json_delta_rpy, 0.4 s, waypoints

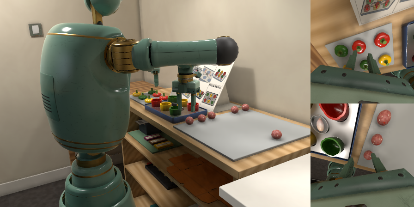R 391 -176 877, 0 0 -100, 40 -92 0, 52. L 560 292 890, -1 1 -100, -62 -78 0, 31. Base. Camera -380 -1092 1244, 53 80 -27, 82 -57 -6

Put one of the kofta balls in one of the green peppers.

{"right": {"position": {"x": -3.2, "y": -23.5, "z": -9.7}, "rotation": {"roll": -0.1, "pitch": 0.5, "yaw": 0.1}}, "left": {"position": {"x": 0.1, "y": 0.5, "z": -0.5}}, "base": {"forward": 0.0, "left": 0.1, "turn_left": 0.0}}
